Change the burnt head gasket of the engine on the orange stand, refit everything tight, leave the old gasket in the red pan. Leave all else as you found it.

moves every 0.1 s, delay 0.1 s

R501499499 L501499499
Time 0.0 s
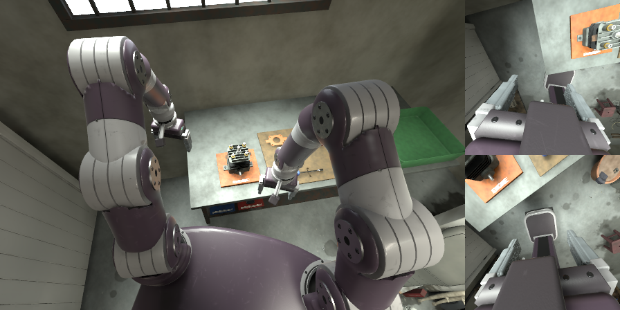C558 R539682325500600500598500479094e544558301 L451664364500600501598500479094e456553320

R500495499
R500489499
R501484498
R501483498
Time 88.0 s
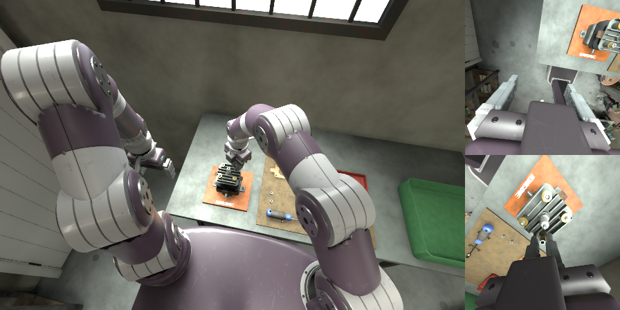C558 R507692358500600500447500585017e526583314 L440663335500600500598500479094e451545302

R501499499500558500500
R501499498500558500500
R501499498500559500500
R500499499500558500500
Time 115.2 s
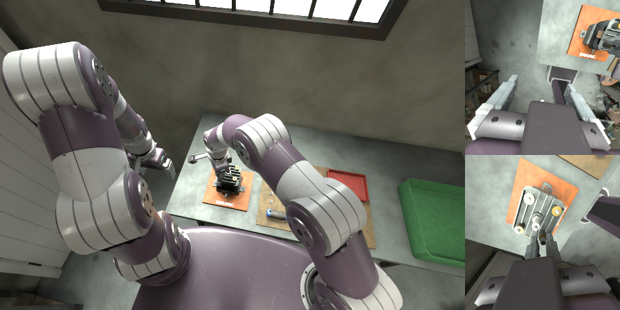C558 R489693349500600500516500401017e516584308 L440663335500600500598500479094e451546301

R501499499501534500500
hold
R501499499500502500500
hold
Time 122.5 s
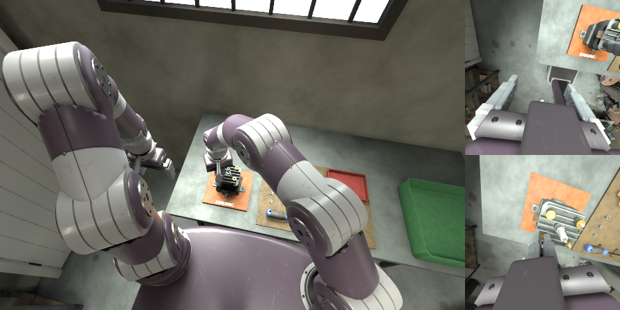C558 R489693349500600500588500547009e516584308 L440663335500600500598500479094e451546302

R500499499500442500500
R499499499500442500500
R499499499500441500500
R499499499500442500500
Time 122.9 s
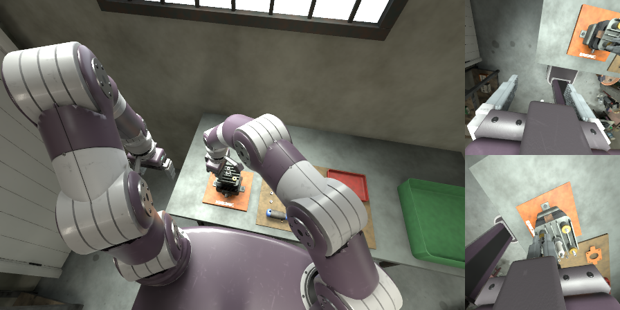C558 R489693349500600499509501600009e516584308 L440663335500600500598500479094e451546302

R499499499500442501500
R499499499500442501500
R499499499500442500500
R500499498500442500500
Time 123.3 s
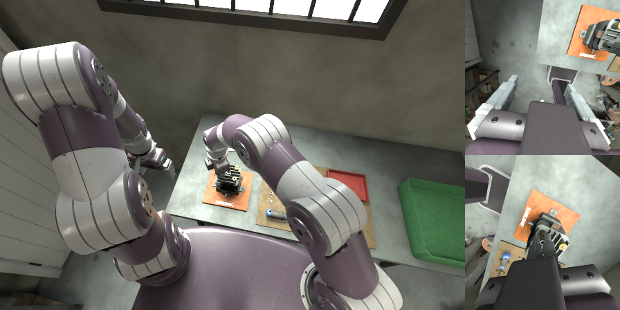C558 R489692349501600499438501579009e516584308 L440663335500600500598500479094e451546302

R500499498500441501500
R500499498500442501500
R500499498500442501500
R500499498500446500500
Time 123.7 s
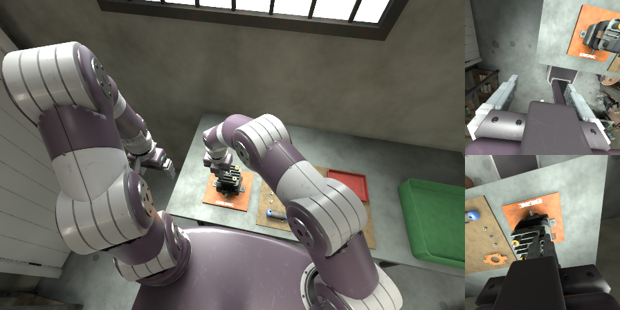C558 R489692349501600500400501503009e516584308 L440663335500600500598500479094e451546301

R500499498500466500500
hold
R500499498500498500500
hold
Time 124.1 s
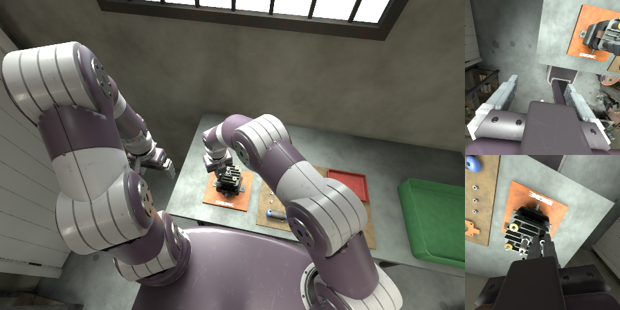C558 R489692349501600500407501462009e516584308 L440663335500600500598500479094e451546301

R500499498500504501510
R500499498500525501508
R501499498500547500500
R501499499500556500500
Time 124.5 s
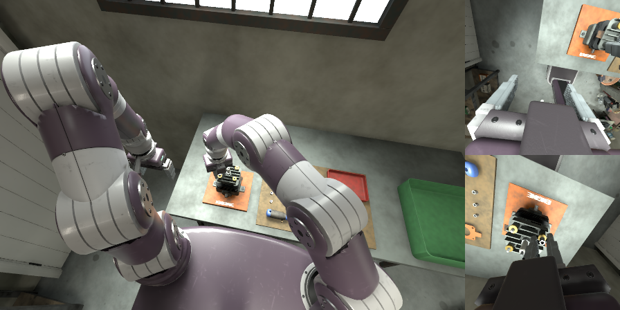C558 R489692349500600500401500486017e516584308 L440663335500600500598500479094e451546301

R501499499500558500500
R501499499500558500500
R501499499500559500500
R501499499500558500500
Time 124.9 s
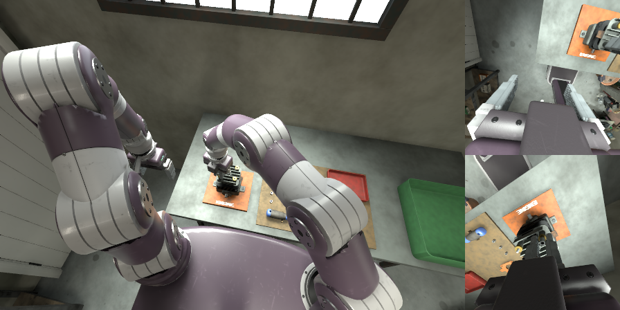C558 R489692349500600500433500574017e516584308 L440663335500600500598500479094e451546301

R501499498500558500500
R501499498500558500500
R501499499500558500500
R500499499500558500500
